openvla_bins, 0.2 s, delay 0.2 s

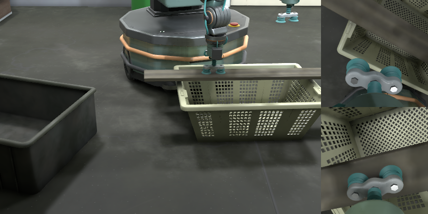R 178 -117 1392, 0 89 45, 100 -2 4, 0. L 421 -286 1378, 0 89 45, -96 13 -25, 40. Camera 722, 0 -89 -45

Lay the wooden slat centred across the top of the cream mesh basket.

128 131 130 128 128 128 0 128 128 128 128 128 128 255
